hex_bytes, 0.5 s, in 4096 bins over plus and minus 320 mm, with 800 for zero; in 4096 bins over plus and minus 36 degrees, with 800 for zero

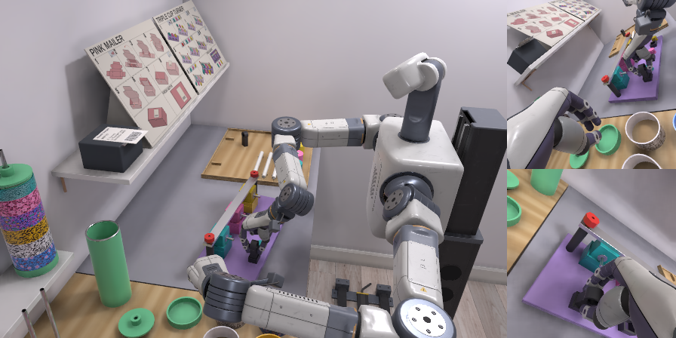R 11 801 925, -3 100 -1, -91 -3 41, 17, tips 14 29 125, 23 60 126, 7 61 126, -10 43 56, -22 42 51. L -79 689 662, -11 94 32, 31 34 -89, 5, tips 15 -37 124, 24 -57 125, 6 -56 126, -10 -40 66, -22 -39 60. Base. Camera 861, 1 50 87, 100 -1 0

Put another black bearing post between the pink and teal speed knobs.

800800800800800800ADF8067E98017FF83680180182C8018037F48288007F0821800800800800800800F39800800800800800800800800800800800800800800800800800800
